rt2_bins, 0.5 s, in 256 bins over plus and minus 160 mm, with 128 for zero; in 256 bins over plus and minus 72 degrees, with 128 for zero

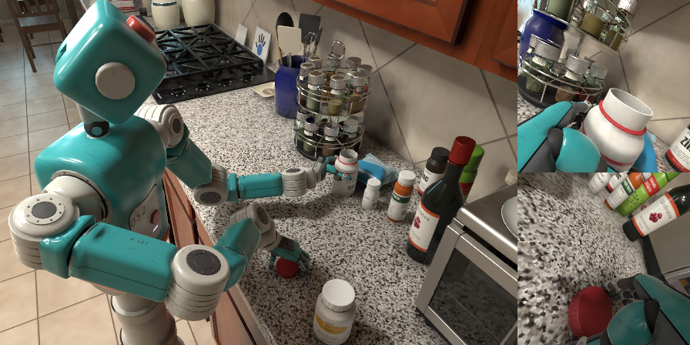R 326 115 17, 0 0 -100, 93 38 0, 60, tips 10 -4 82, 14 65 83, 2 66 83, -8 67 80, -18 65 70. L 403 422 73, 94 29 -17, 29 -96 0, 63, tips 10 9 80, 14 -71 81, 3 -73 80, -8 -75 77, -18 -71 66. Camera 434 -414 674, -25 76 -61, 95 31 0

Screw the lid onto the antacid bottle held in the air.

0 128 129 128 128 128 128 13 128 128 128 128 128 128 128 128 128 128 128 128 128 128 128 129 128 127 128 128 128 0 128 129 128 127 128 128 128 127 128 128 128 128 128 128 128
